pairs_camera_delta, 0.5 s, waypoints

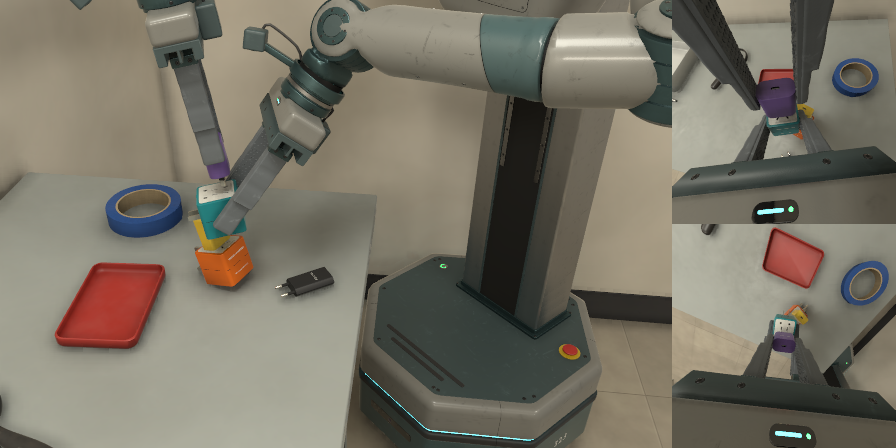R -145 -93 798, 17 83 53, -18 -50 85, 39. L -135 -17 844, -59 75 31, -18 -50 85, 50. Camera 588, 0 -83 -56

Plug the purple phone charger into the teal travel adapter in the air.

R: position x=+12 y=+1 z=-7 grip=-10 | L: position x=+11 y=+1 z=-6 grip=-10
